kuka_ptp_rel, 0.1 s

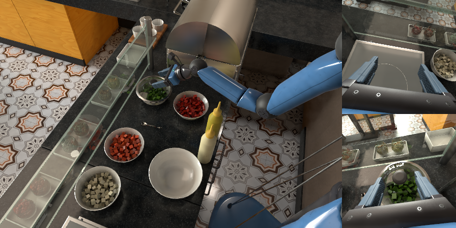R joints 18 15 82 23 -47 152, 684 -351 146, 81 3 -59, 4 -100 0, 71. L joints 32 18 100 23 -78 151, 612 453 238, 71 0 -71, 0 -100 0, 94. Torso joints 833. Camera 348 414 999, 20 -56 -80, -94 -35 1

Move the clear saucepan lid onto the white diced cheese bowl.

R: PTP_REL {A1 -0.29, A2 1.20, A3 -2.94, A4 0.49, A5 1.75, A6 -0.65}
R: GRIP(56.0)
L: PTP_REL {A1 0.05, A2 -0.05, A3 0.12, A4 0.05, A5 -0.05, A6 -0.02}
